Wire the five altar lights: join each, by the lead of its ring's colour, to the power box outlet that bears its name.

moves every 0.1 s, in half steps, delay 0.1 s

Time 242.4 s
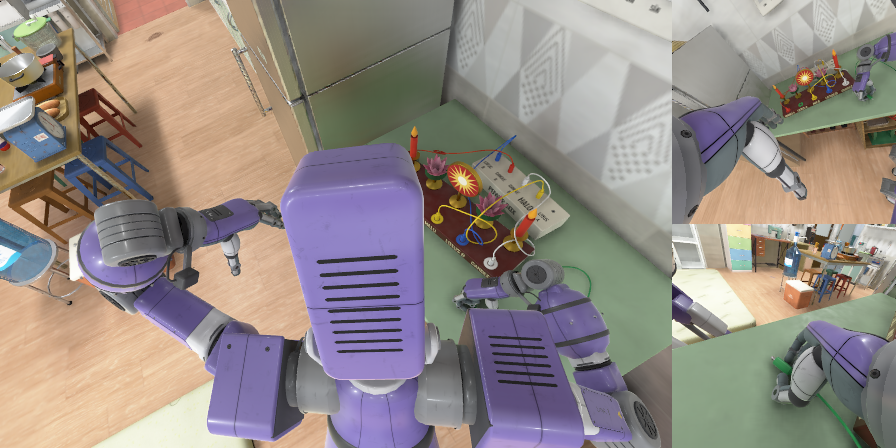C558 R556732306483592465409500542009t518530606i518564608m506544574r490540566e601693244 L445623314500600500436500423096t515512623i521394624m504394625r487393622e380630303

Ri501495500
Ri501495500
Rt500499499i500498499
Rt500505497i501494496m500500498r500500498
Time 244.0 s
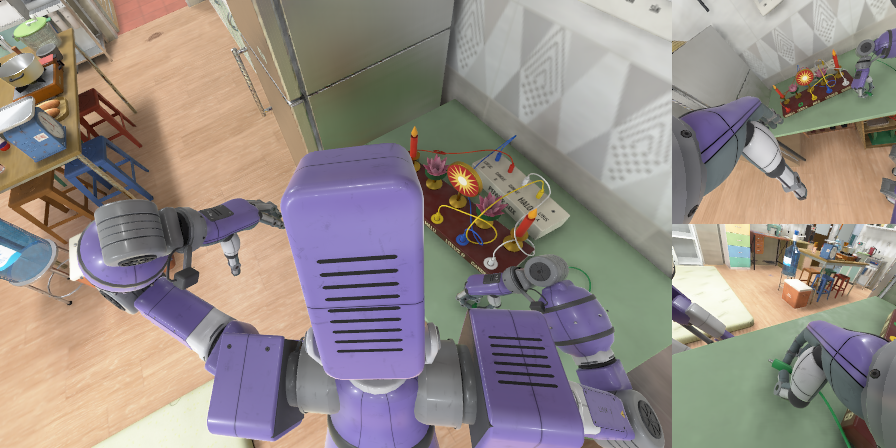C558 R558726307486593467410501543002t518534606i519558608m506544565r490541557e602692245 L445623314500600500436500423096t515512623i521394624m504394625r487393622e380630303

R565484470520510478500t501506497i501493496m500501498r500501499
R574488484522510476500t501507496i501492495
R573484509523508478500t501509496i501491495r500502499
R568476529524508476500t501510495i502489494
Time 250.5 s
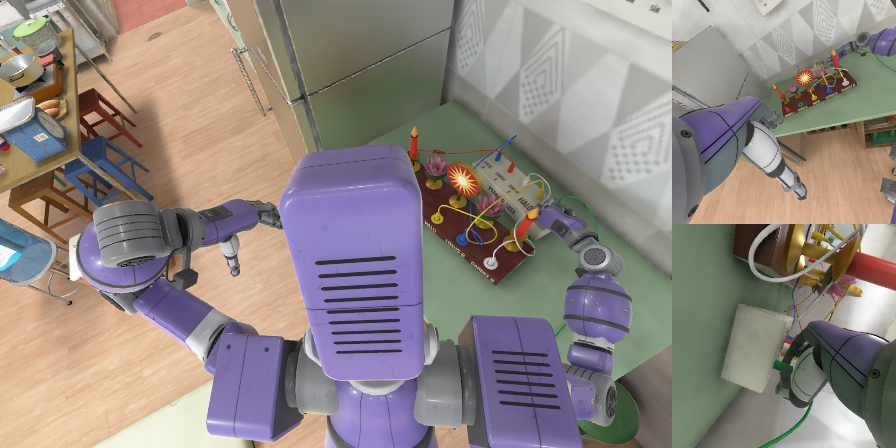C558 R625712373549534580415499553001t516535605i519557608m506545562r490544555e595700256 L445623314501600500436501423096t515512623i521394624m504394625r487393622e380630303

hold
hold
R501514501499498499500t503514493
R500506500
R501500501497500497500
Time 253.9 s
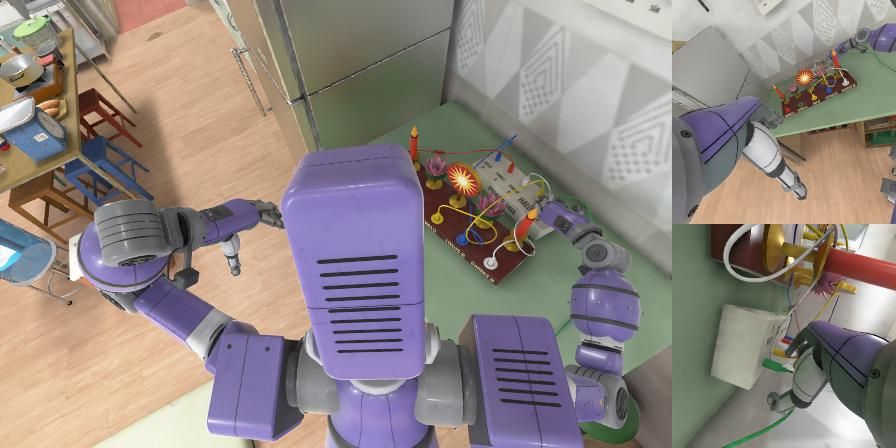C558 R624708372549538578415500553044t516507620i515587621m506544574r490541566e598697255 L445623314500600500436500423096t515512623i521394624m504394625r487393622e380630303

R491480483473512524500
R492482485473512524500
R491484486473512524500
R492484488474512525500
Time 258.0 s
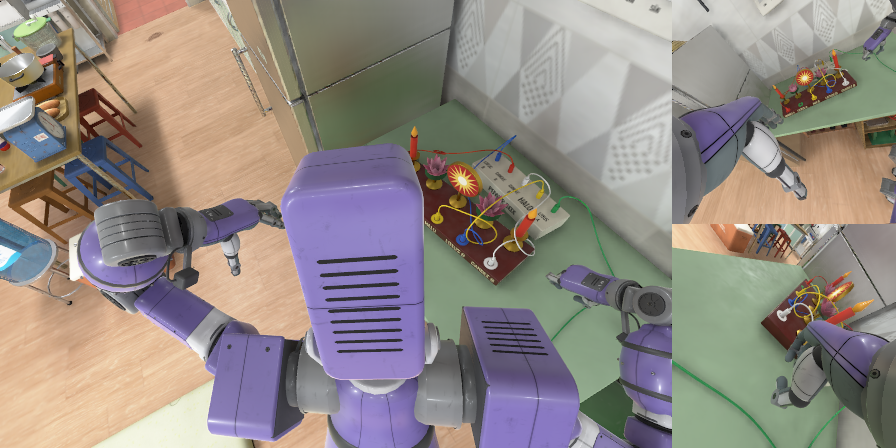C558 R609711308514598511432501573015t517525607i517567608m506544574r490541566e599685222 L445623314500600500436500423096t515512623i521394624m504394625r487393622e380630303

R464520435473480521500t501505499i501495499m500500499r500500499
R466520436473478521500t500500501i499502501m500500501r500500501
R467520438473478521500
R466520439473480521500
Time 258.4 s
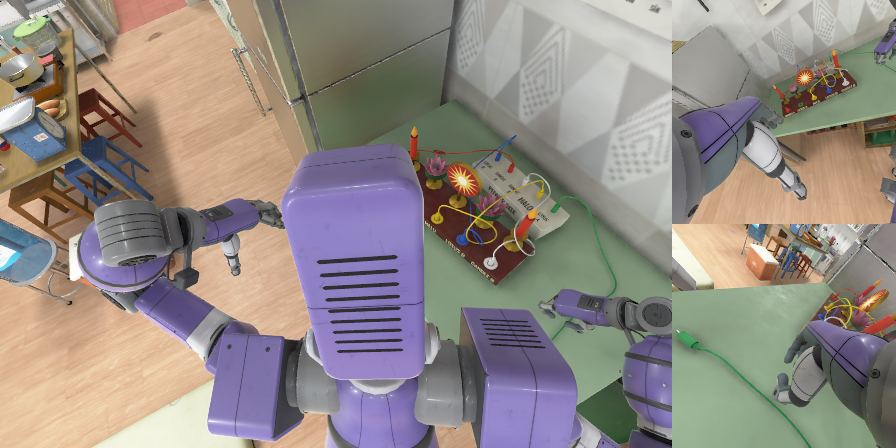C558 R601715293499600494421503561009t518529606i518564607m506544574r490541565e598682218 L445623314500600500436500423096t515512623i521394624m504394625r487393622e380630303

R465520438473482521500i500501500e505476486
R465520438474484520500e509462478
R463520437477486517500e505466477
R468518443484490512500e496474475
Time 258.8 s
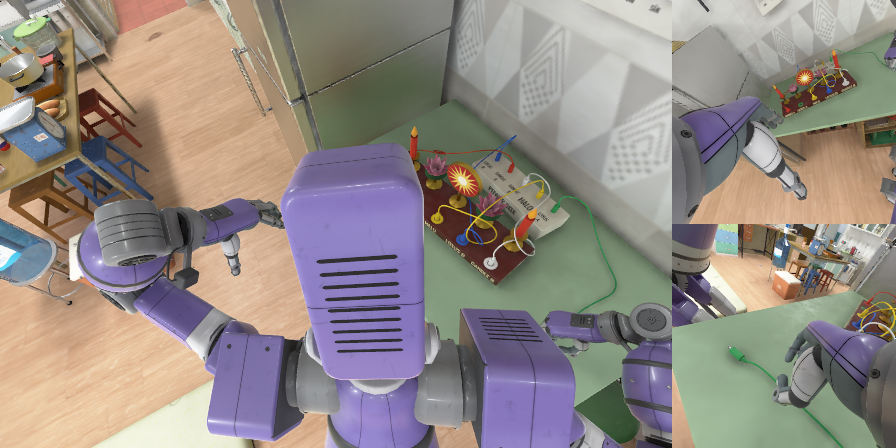C558 R593720279487596474413501550012t517527607i517566608m506544575r490541566e599677214 L445623314500600500436500423096t515512623i521394624m504394625r487393622e380630303

R472516450489494509500e493472472
R483508471e496476480
R492504488
hold
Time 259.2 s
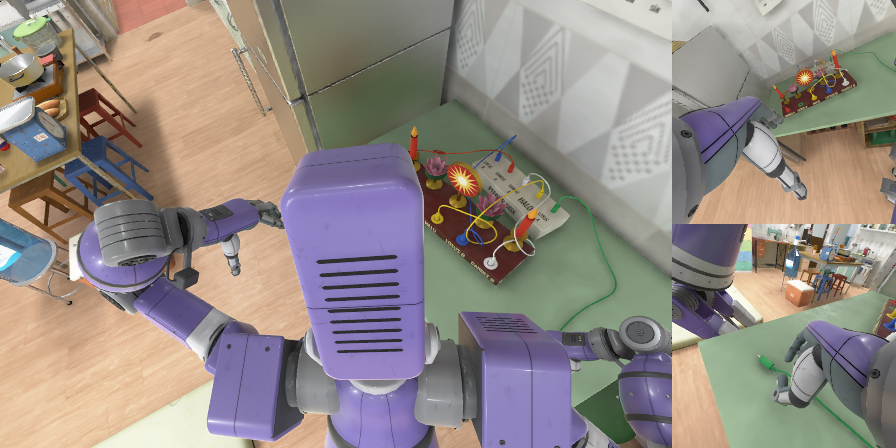C558 R587722269482592466411500545013t517527607i517566608m506544575r490541566e598672209 L445623314500600500436500423096t515512623i521394624m504394625r487393622e380630303

hold
R481502491499498499500
R462508479
R459526476500498500500
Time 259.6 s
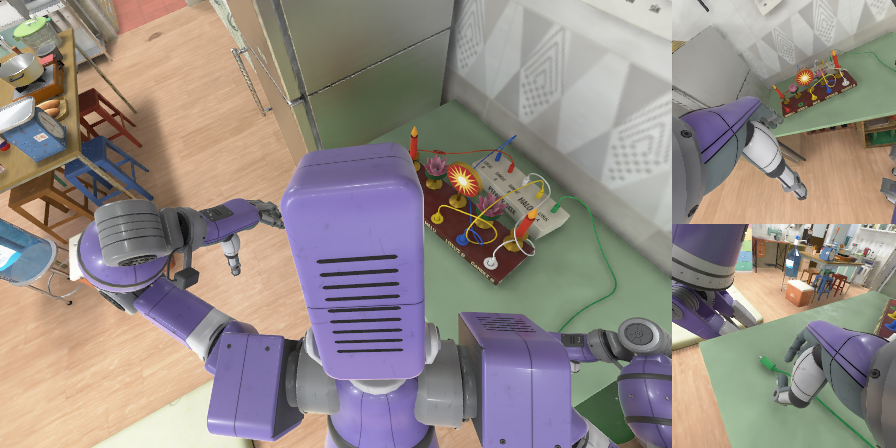C558 R586723268483592465411500545013t517527607i517566608m506544575r490541566e597671208 L445623314500600500436500423096t515512623i521394624m504394625r487393622e380630303

R472542483
R485542492
R496534499
R500518500
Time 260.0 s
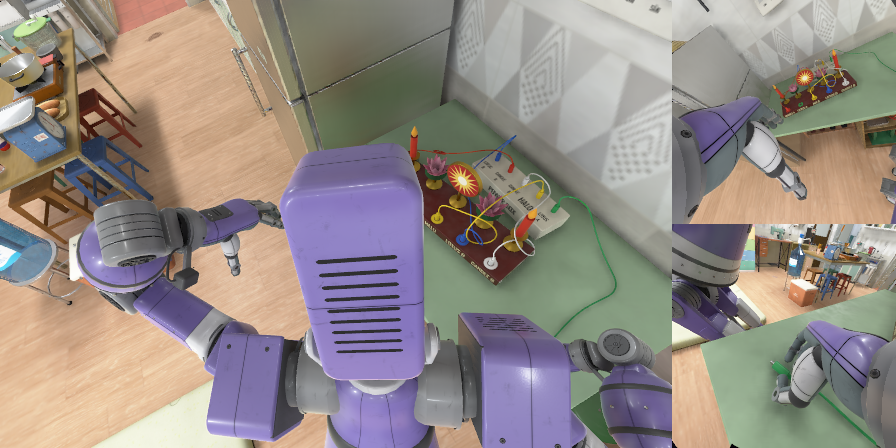C558 R579730264483592465410500544013t517527607i517566608m506544575r490541566e593673205 L445623314500600500436500423096t515512623i521394624m504394625r487393622e380630303

hold
hold
R500502500t500505500i501495500
hold
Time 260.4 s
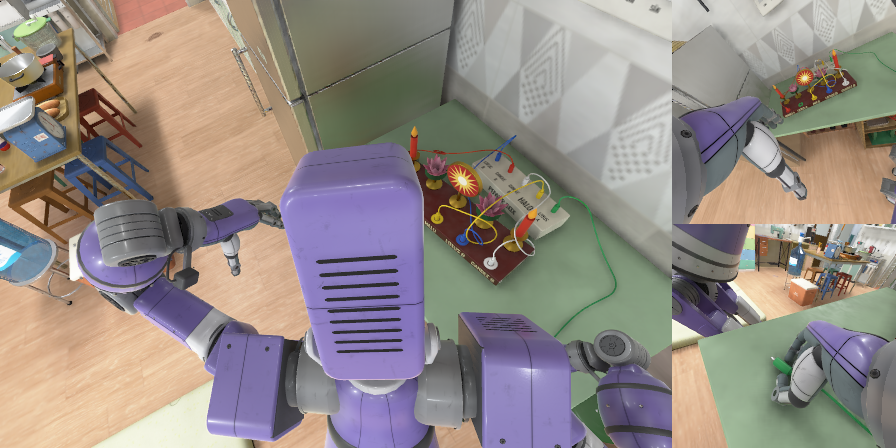C558 R579732264483592465410500544012t518528606i518566607m506544575r490541566e593674205 L445623314500600500436500423096t515512623i521394624m504394625r487393622e380630303

hold
Ri500495500
R500502500
Rt499499500i499500500
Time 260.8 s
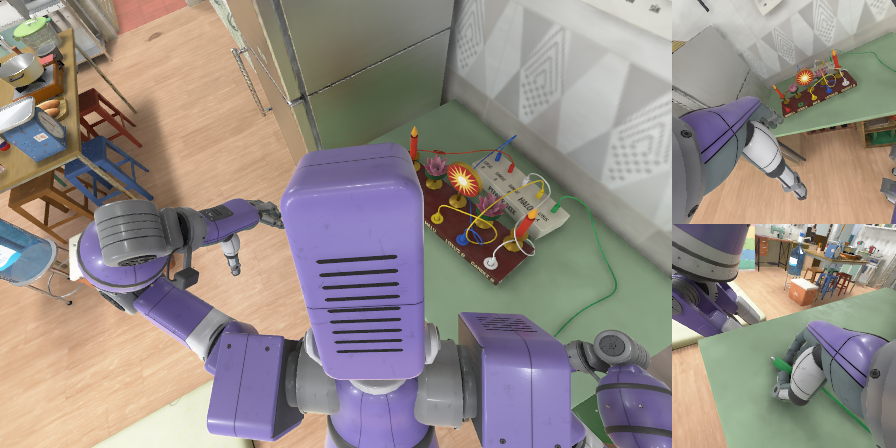C558 R579732264483592465410500544005t518532606i518561608m506544575r490541566e593674205 L445623314500600500436500423096t515512623i521394624m504394625r487393622e380630303

Rt500503498i501496498m500500498r500500499
Rt501509496i502491495m500500497r500500497
Rt501513494i502487493m500500497
Rt501510496i501490495m500500497r500500497
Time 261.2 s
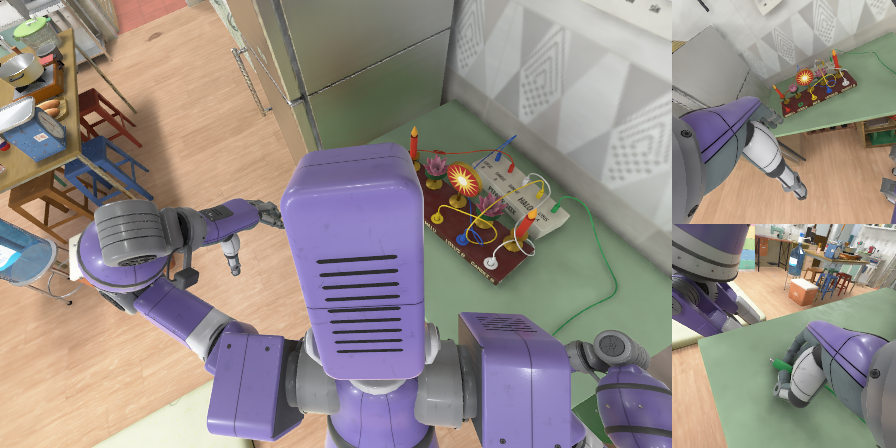C558 R579732264483592465410500544002t518534605i519558607m506544572r490541564e593674205 L445623314500600500436500423096t515512623i521394624m504394625r487393622e379630303

Rt501507498i501493497m500500497r500500497
Rt501504499i501495498m500500497
Rt501505499i501494498m500500497r500500497
Rt501507497i501492496m500500497r500500497
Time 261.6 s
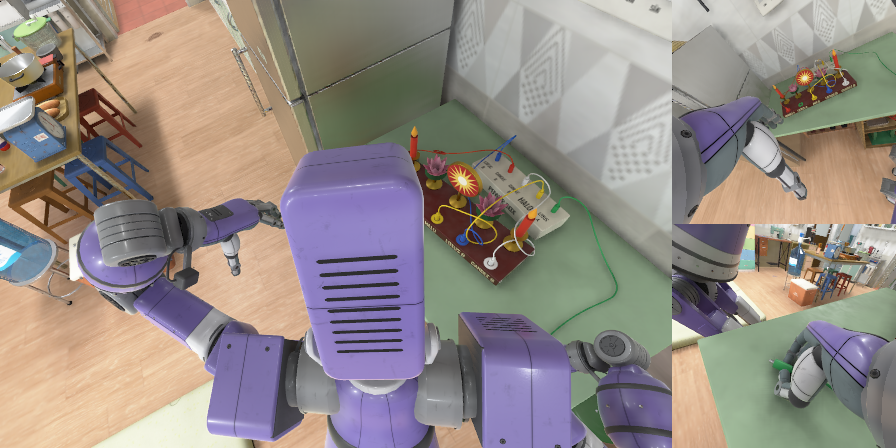C558 R579732264483592465410500544001t517535605i518558607m506544569r490541561e593674205 L445623314500600500436500423096t515512623i521394624m504394625r487393622e380630303

Rt502509496i502491495m500500497
R503488503501500501500t502511495i502488494m500500497r500501497
R506466508503500503500t502512494i503487493m500500497
R507446522509498508500t502511495i503488494m500501498
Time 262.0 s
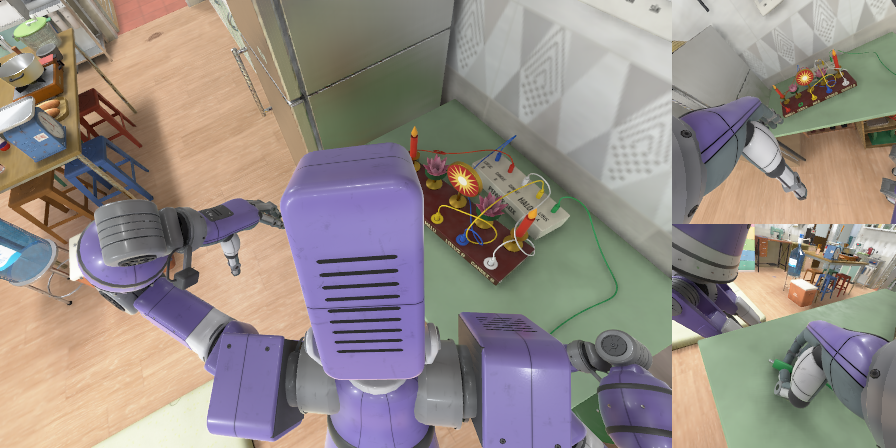C558 R580731264483592465410500544001t517535605i518558607m506544565r490541558e593674205 L445623314500600500436500423096t515512623i521394624m504394625r487393622e380630303

R506436541518498513500t501506497i501493496m500501498r500501499
R505436556525498517500t501505498
R502444564526498519500t502507497i497492495m500501499r500501499
R499450569528498520500t502508496i501490494
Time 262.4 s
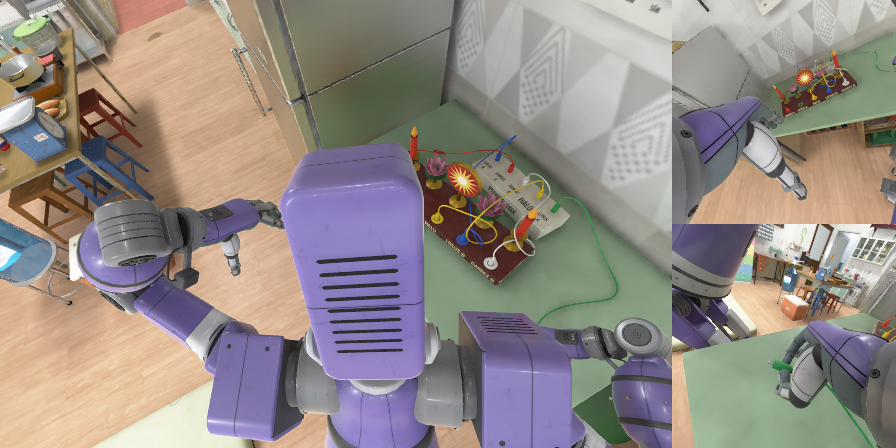C558 R581717274474594478410485542002t517535605i518558608m506545563r490542556e595674208 L445623314500600500436500423096t515512623i521394624m504394625r487393622e380630303

R499454569528500520500t502510496i502489494
R498458568529500518500t502506498i502493496
R498460568532500518500t501504499i501494497
R498462568532500516500
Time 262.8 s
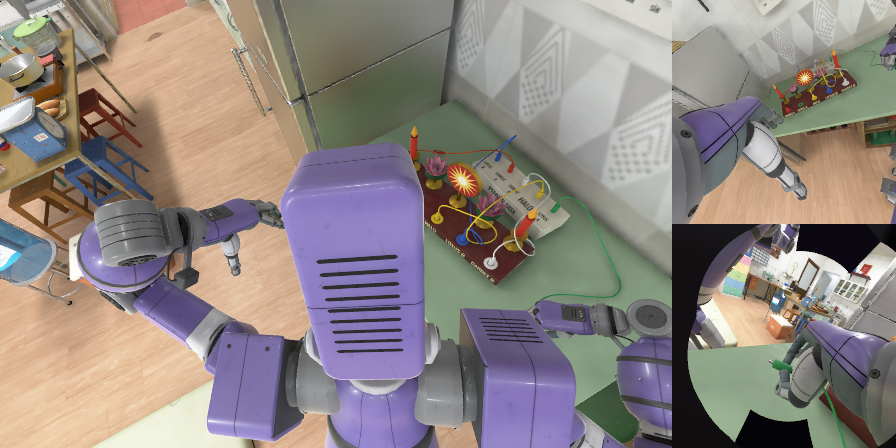C558 R580708290461592497414465536002t518535605i519558608m506545562r490543556e599679216 L445623314500600500436500423096t515512623i521394624m504394625r487393622e380630303

R498462568532502516500t501505498e512518538
R496460570533502514500
R496460567533504511500t501506497
R496458570534506510500t501505498
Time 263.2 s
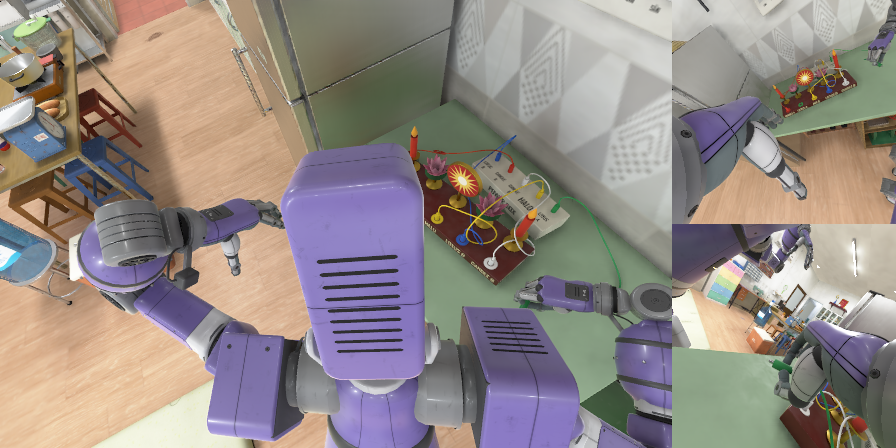C558 R579699305452586519418448526003t518534606i518558608m506545562r490543556e601683224 L445623314500600500436500423096t515512623i521394624m504394625r487393622e380630303

R496460570533506508500t501506497
R492460571533508506500t501505498
R488460573531510504500e503514538
R482462573531512501500t502507497i502493496e503514538
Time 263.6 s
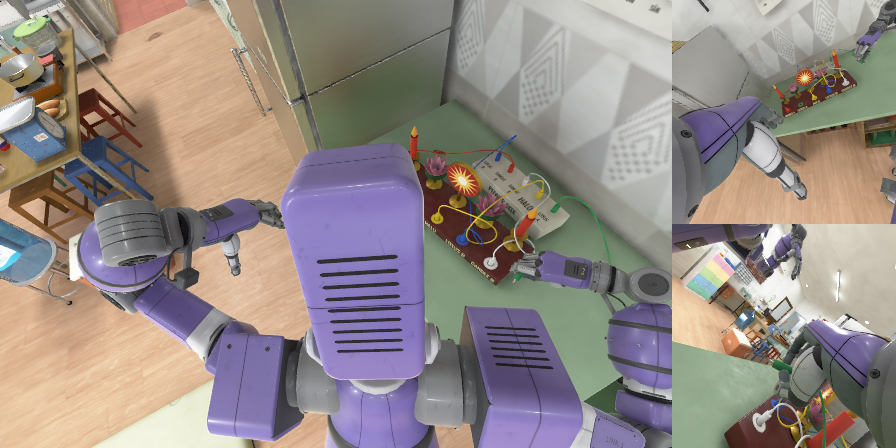C558 R577690321449576540422439517003t518534606i518558608m506545562r490543556e602687233 L445623314500600500436500423096t515512623i521394624m504394625r487393622e380630303

R478464575530512497500t502508496i502491495e502514537
R471466574529516494500t502510495i502490494e499516537
R464466572528518490500t502511495i502488493
R457472571524520489500t501513494i502487492
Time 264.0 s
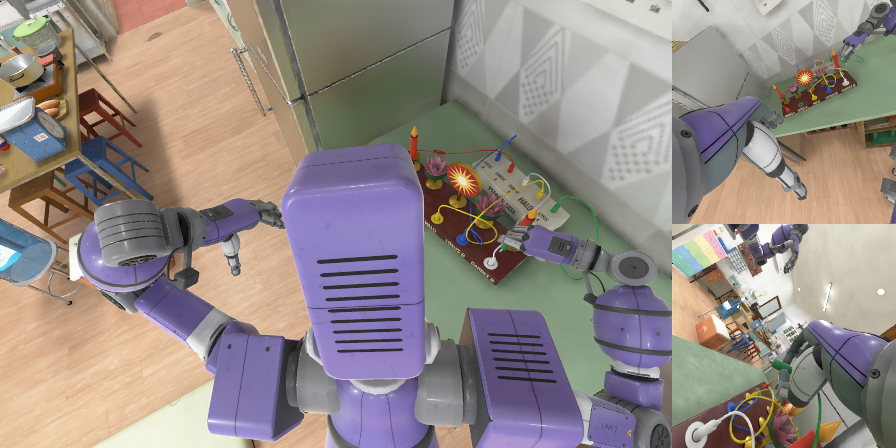C558 R573683335454568557422438511002t518534605i519558608m506545562r490543556e603690241 L445623314500600500436500423096t515512623i521394624m504394625r487393622e380630303

R452472570523522486500i502487491
R448476569520524483500t502515493i499485491
R445480563519526482500
R443482562515526481500
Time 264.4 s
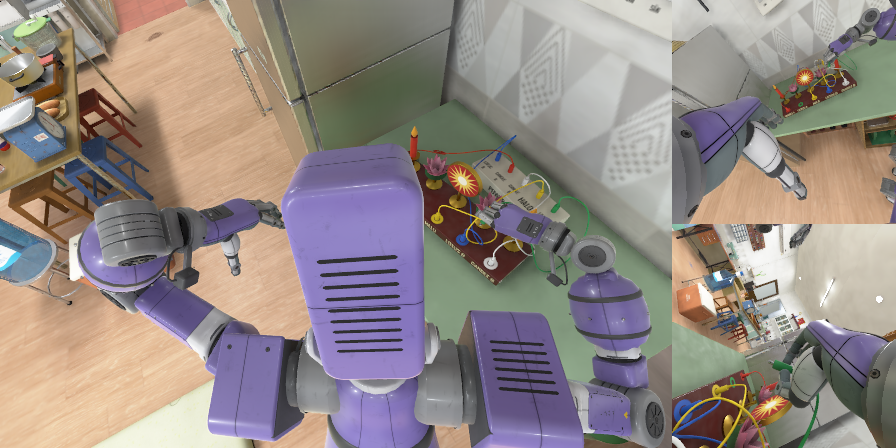C558 R563677353473561575418445515001t517535605i519557608m506545562r490543556e604690248 L445623314500600500436500423096t515512623i521394624m504394625r487393622e380630303

R445482558512526481500
R445482558512526478500e507486569
R445484558512528478500e472532588
R445488561509530478500e438558603
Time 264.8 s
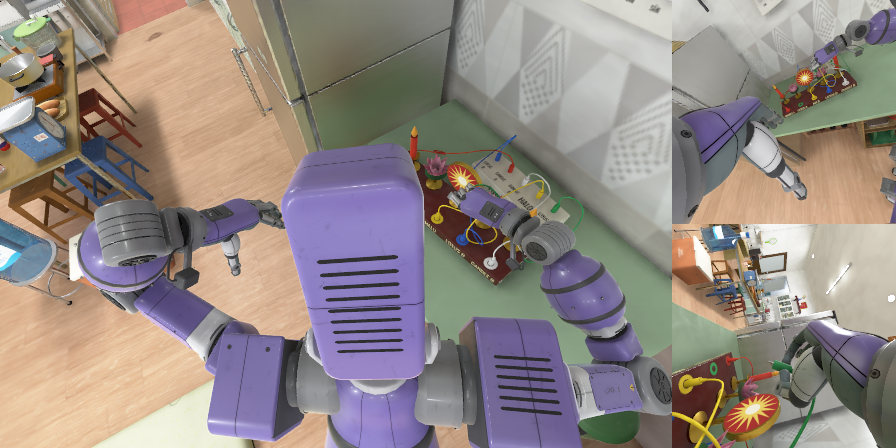C558 R552673365496556583414456526001t517535606i520557608m506545562r490543556e608685259 L445623314500600500436500423096t515512623i521394624m504394625r487393622e380630303

R448496560506530478500e423560606
R449504559505530477500e411552600
R453516557503530479500
R456526557502532477500t504515492
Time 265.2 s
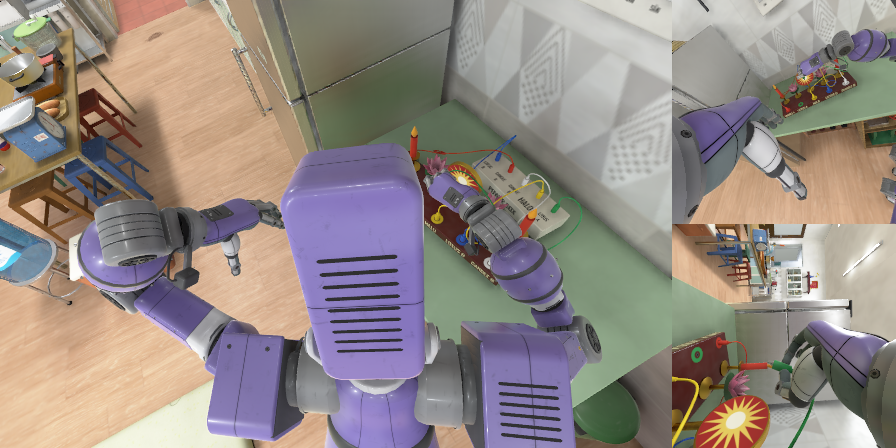C558 R543673378522551583415468542001t517535606i520557608m506545562r490543556e594696280 L445623314500600500436500423096t515512623i521394624m504394625r487393622e380630303

R460540553500530479500
R467552545500530479500
R472564542499532477500
R478572539498532479500
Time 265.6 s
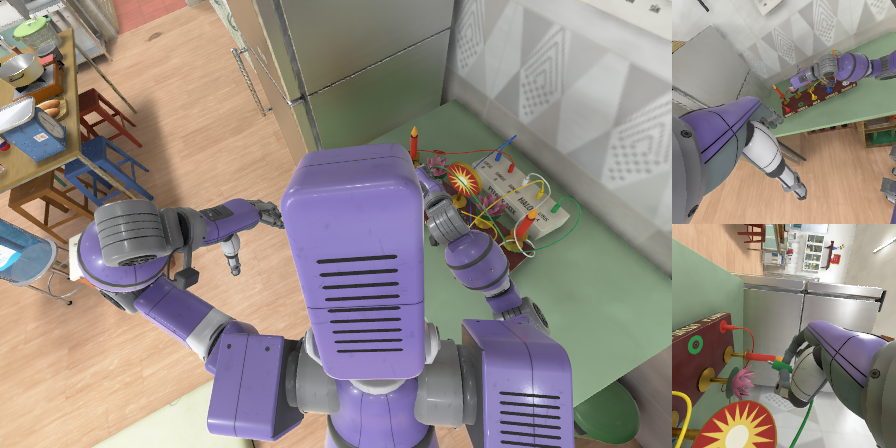C558 R536681389547545576422481560001t518535605i520557608m506545562r490543556e576703292 L445623314500600500436500423096t515512623i521394624m504394625r487393622e380630303

R482576535498530479500
R482578532496528480500
R483576531495526482500e455502516
R487568523497520486500e484492523
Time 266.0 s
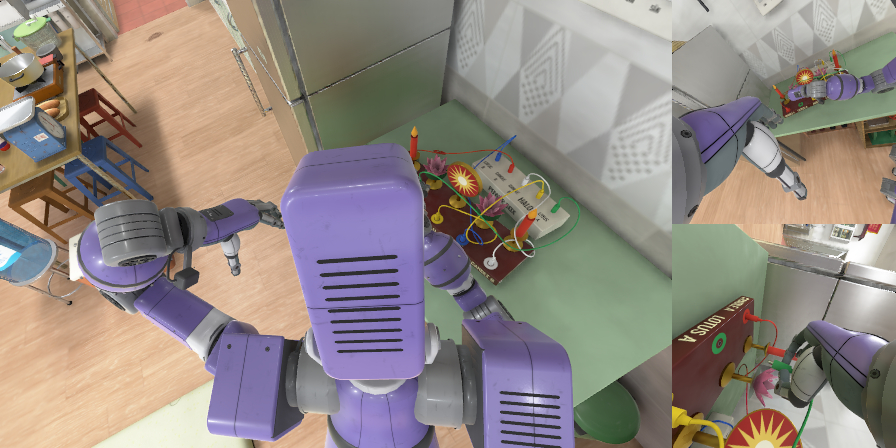C558 R533696395568538563434493575001t518535605i520557608m506545562r490543556e560707295 L445623314500600500436500423096t515512623i521394624m504394625r487393622e380630303

R492560515498512490500e502488518
R497542506500506494500e508492510
R500518503t504514493i502485490
Rt504513494i502487491
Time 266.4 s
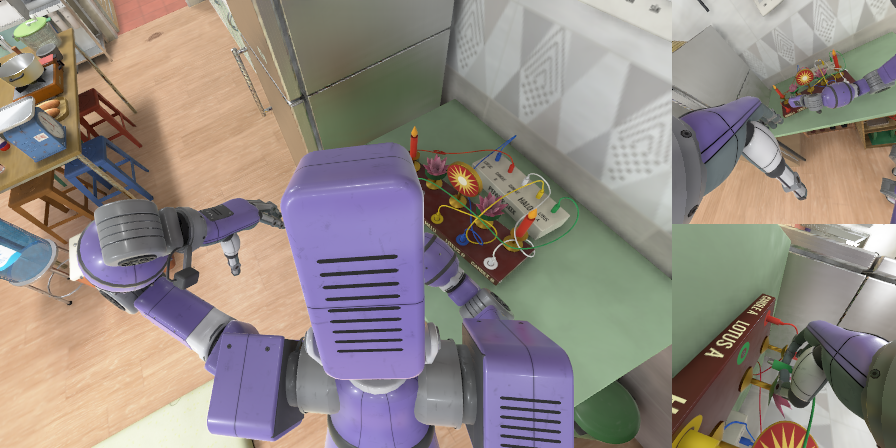C558 R532707398575534557441498580001t518535605i520557608m506545562r490543556e559705299 L445623314500600500436500423096t515512623i521394624m504394625r487393622e380630303

R500500500499500501500t503508497i501491494
Rt502506498i501493496
hold
hold
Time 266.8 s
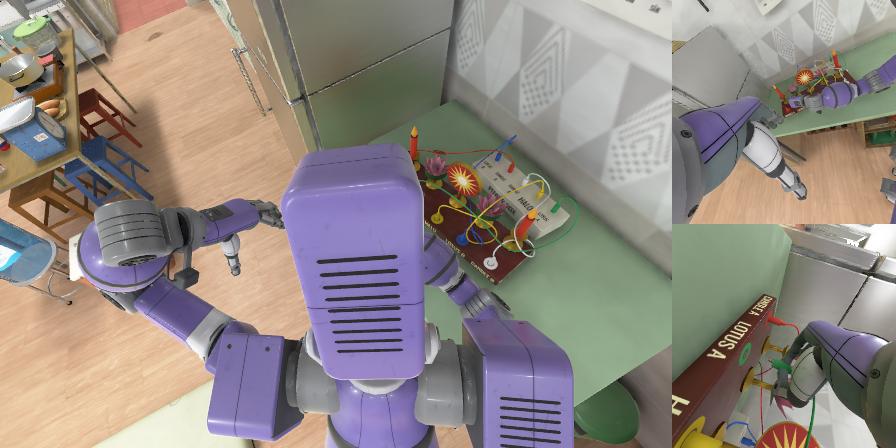C558 R532707398575534556441498580002t520534606i518557608m506545562r490543556e559705299 L445623314500600500436500423096t515512623i521394624m504394625r487393622e380630303

hold
R500506500493500493500
R500510500485500487500
R499512501481500482500
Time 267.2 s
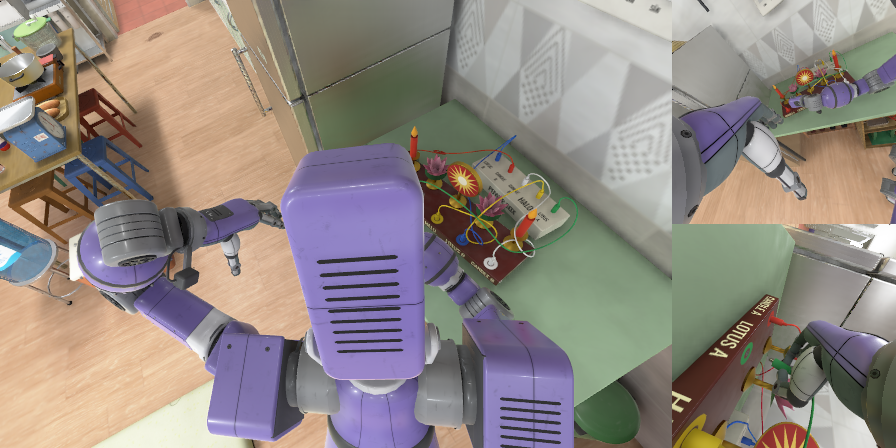C558 R532708398576534555441503580002t520534606i518557608m506545562r490543556e559705299 L445623314500600500436500423096t515512623i521394624m504394625r487393622e380630303

R497512500482500484500
R499518499
R499524499497500497500
R500524500
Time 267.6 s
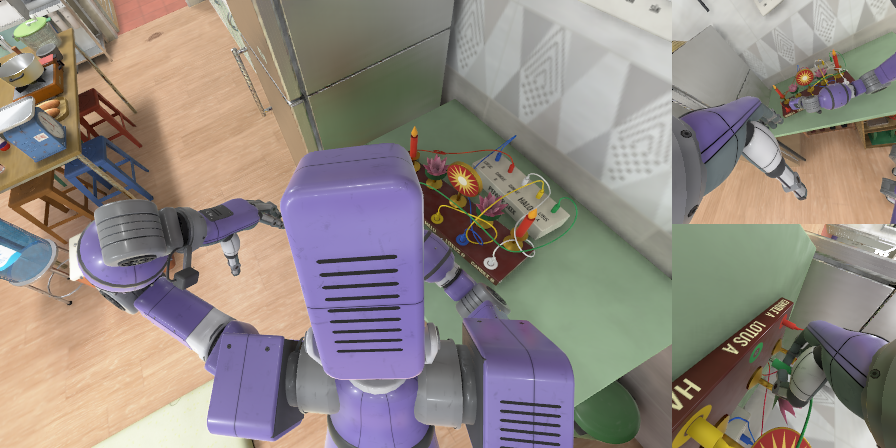C558 R532711398579532552441515580002t520534606i518558608m506545562r490543556e557704302 L445623314500600500436500423096t515512623i521394624m504394625r487393622e380630303

R500520500
R500512500
R500510500
R500508500t500507497
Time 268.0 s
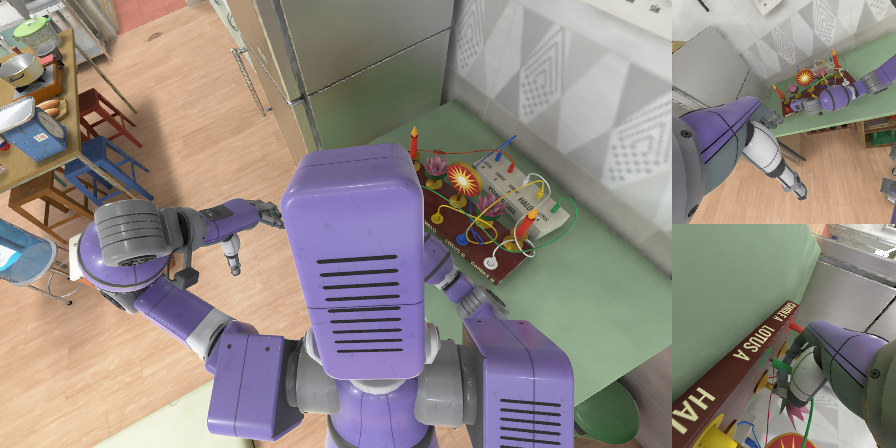C558 R532714398579532552441515580002t520534606i518558608m506545562r490543556e557705301 L445623314500600500436500423096t515512623i521394624m504394625r487393622e380630303

R500506500
R500506500
R500506500
R500506500
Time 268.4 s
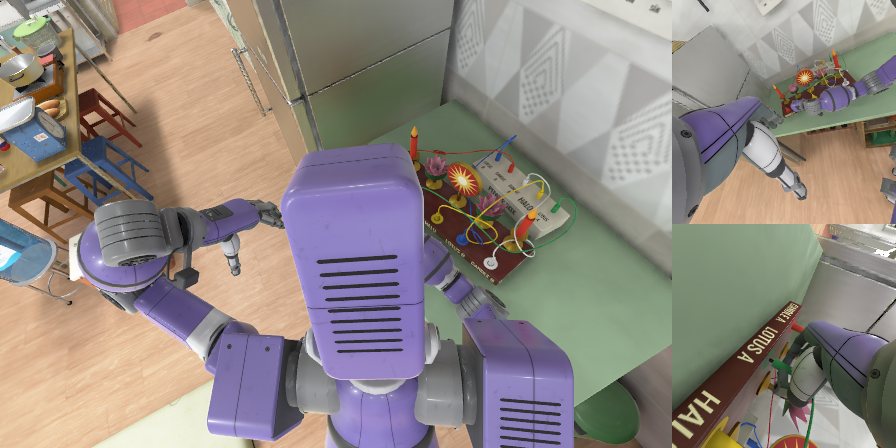C558 R532716398579532552441516580002t519534606i518558608m506545562r490543556e557705300 L445623314500600500436500423096t515512623i521394624m504394625r487393622e380630303

R500506500
R500506500t500507497i502492495
R500508500501500501500t501509497i502490494
Rt501511496i502489493
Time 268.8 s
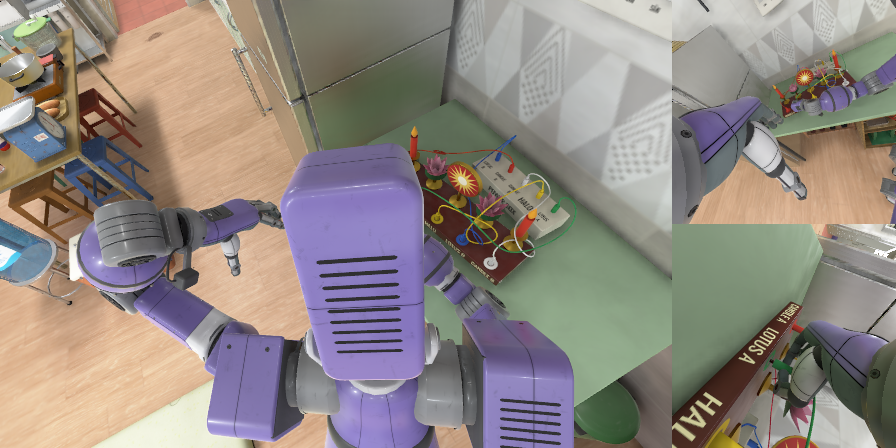C558 R532716398579532552441515580002t518534606i518558608m506545562r490543556e557705300 L445623314500600500436500423096t515512623i521394624m504394625r487393622e380630303

Rt502512495i503487492
Rt502514493i503486491
Rt503515492i504485490
Ri503485490
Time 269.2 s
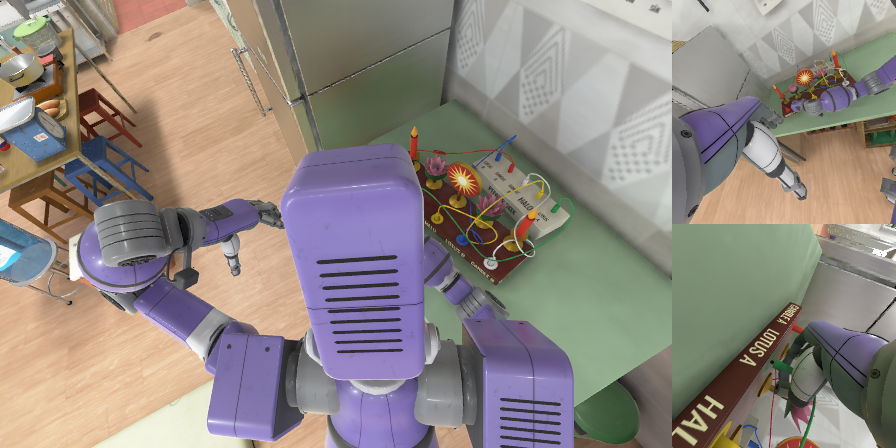C558 R531717398579532553441514580002t518535606i518557608m506545562r490543556e556705300 L445623314500600500436500423096t515512623i521394624m504394625r487393622e380630303

hold
Rt502514493
R503508500
R501510499
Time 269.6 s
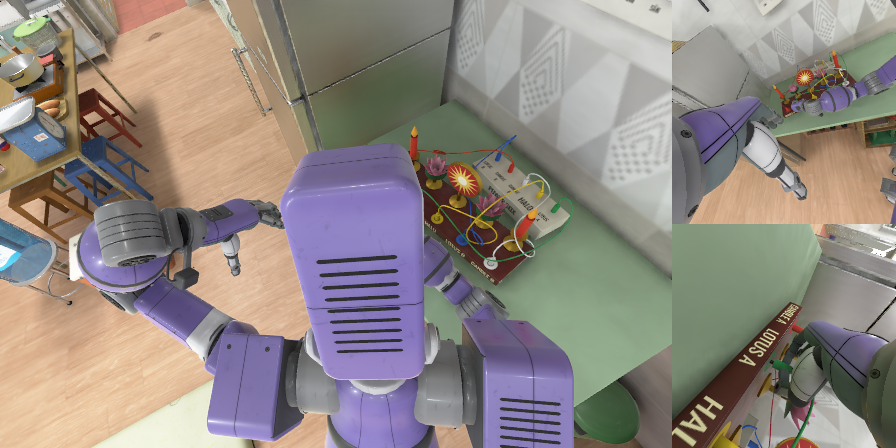C558 R531717398579532553441514580001t518535605i519558608m506545562r490543556e556705300 L445623314500600500436500423096t515512623i521394624m504394625r487393622e380630303

R501512499500500500500
R503514497
R503516497
R503516497500500500500
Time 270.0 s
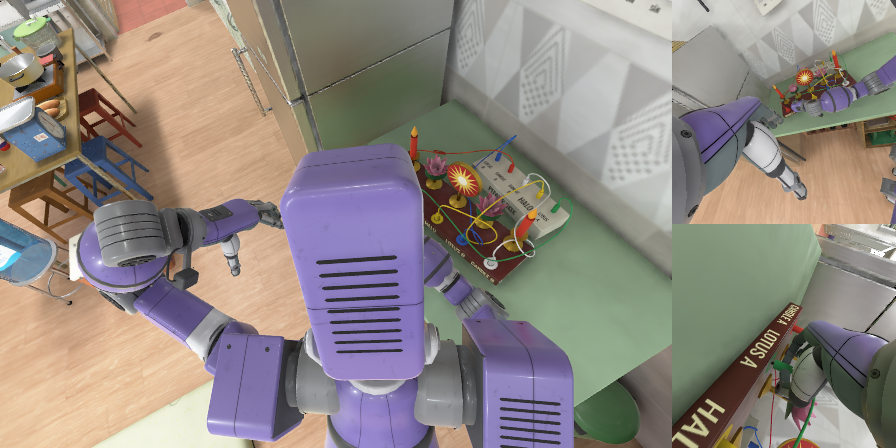C558 R531717398579532553441513580001t517535605i519558608m506545562r490543556e556705299 L445623314500600500436500423096t515512623i521394624m504394625r487393622e380630303

R503518497
R506518497
R506520497t505513494
R506522497497502500500
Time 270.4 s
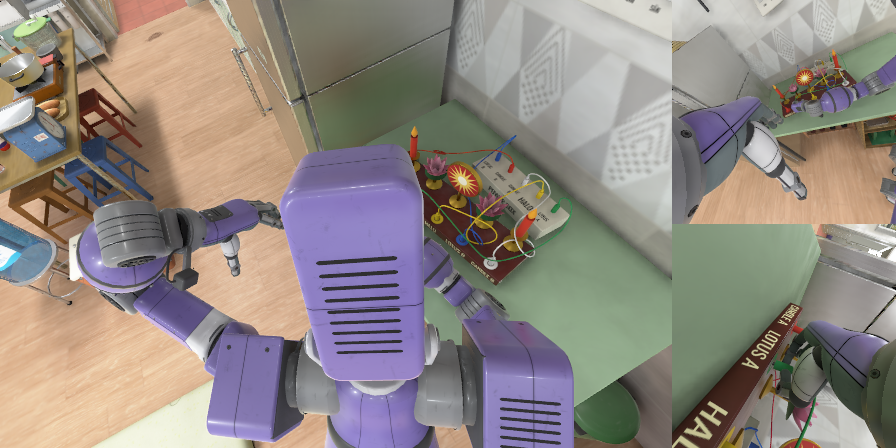C558 R531718398578532554441512580001t516535605i519558608m506545562r490543556e556706299 L445623314500600500436500423096t515512623i521394624m504394625r487393622e380630303

R503524497
R503522497
Rt503514493i502485491
hold
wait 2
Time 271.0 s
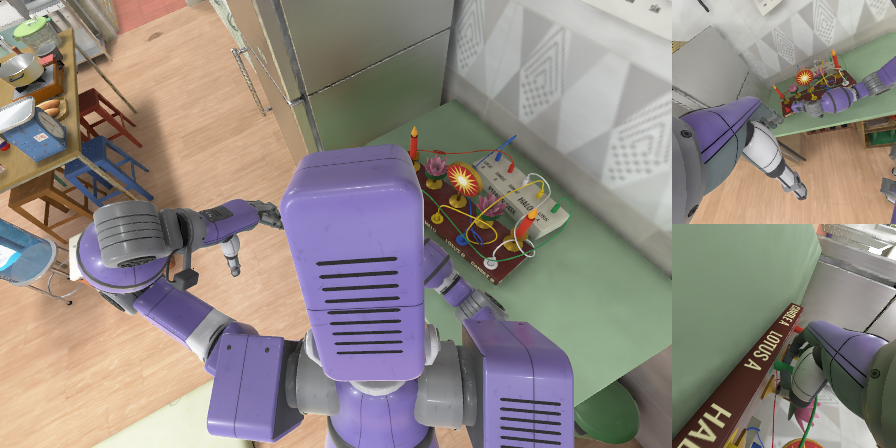C558 R531719398578532553441511580001t516535605i519557608m506545562r490543556e556706299 L445623314500600500436500423096t515512623i521394624m504394625r487393622e380630303

R504514498
R504506498
R504500498497500497500
R503496500496500496500
R503496500
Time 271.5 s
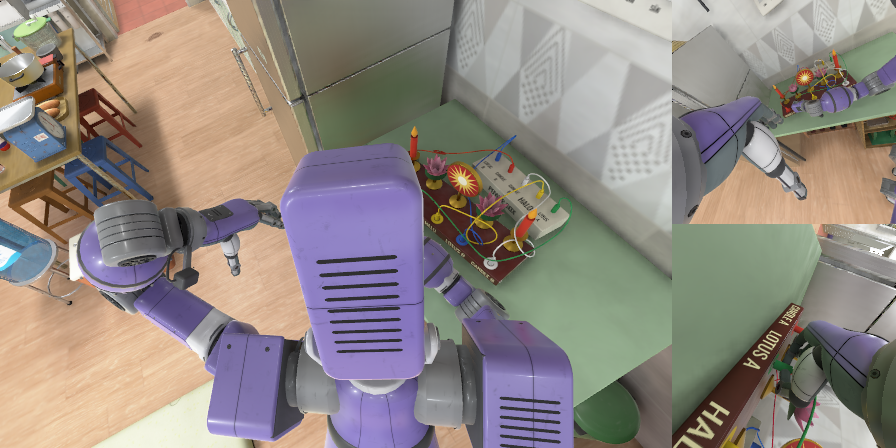C558 R531718398578532553441513580001t517535605i519558608m506545562r490543556e556706299 L445623314500600500436500423096t515512623i521394624m504394625r487393622e380630303

R501496499
R501496499
hold
hold
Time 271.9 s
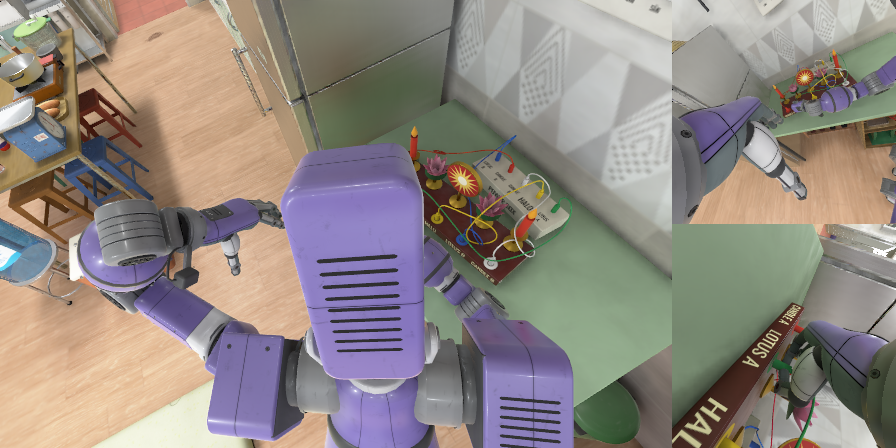C558 R531718398579532552441514580001t518535605i519558608m506545562r490543556e556706299 L445623314500600500436500423096t515512623i521394624m504394625r487393622e380630303

Rt500507497i501492496
Rt499500500i500499500
Rt500499500i500501500
Rt500498500i500501500
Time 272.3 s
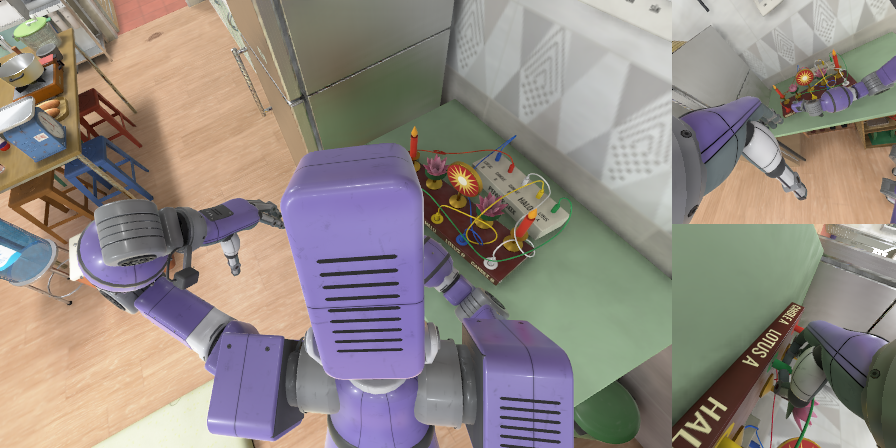C558 R532718398579532552441514580003t518534606i519559609m506545562r490543556e556706299 L445623314500600500436500423096t515512623i521394624m504394625r487393622e380630303

Rt500498499i500502499
Rt500497500i500502499
Rt499492501i499510499m500499504r500499504
Rt498487502i498514499m500498507r500497506
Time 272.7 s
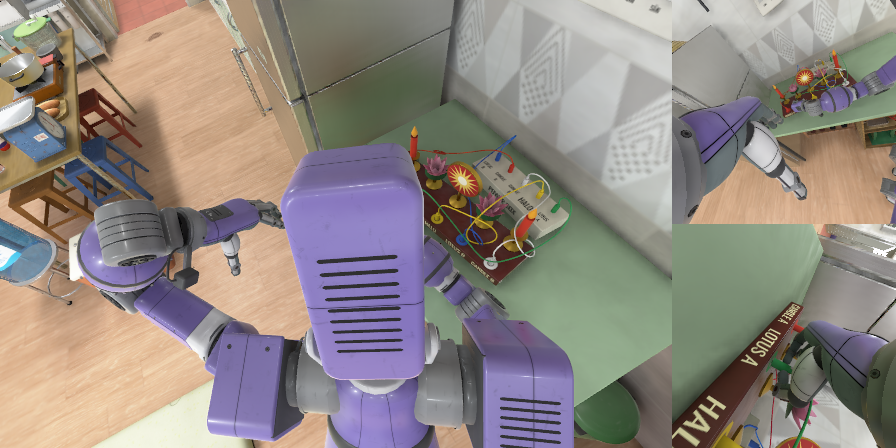C558 R532717398579532552441514580007t518531606i519561608m506545562r490543556e556705299 L445623314500600500436500423096t515512623i521394624m504394625r487393622e380630303

Rt497484504i497517501m500499508r500498508
Rt496484510i497516509m500499507
Rt497486513i498511512m500500505r500500504
Rt498492509
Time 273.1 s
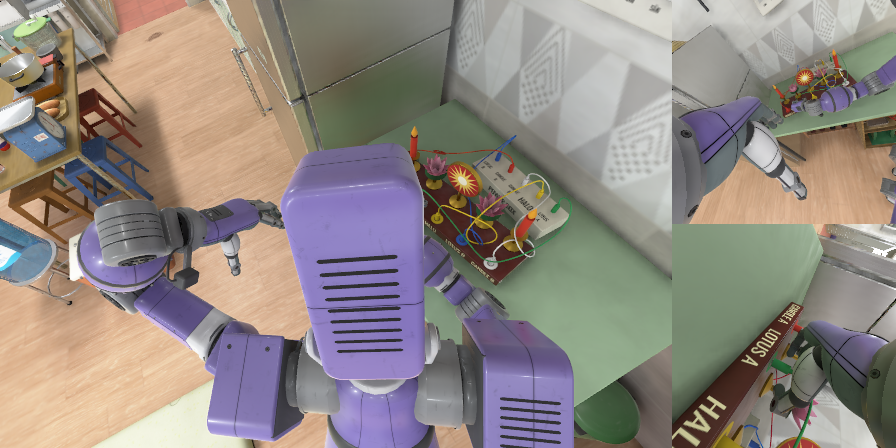C558 R532717398579532552441514580035t515513613i515582614m506543572r490540564e556705299 L445623314500600500436500423096t515512623i521394624m504394625r487393622e380630303

Rt499496504i500503505m500500502r500500502
Rt501499501i500502502
hold
hold
hold
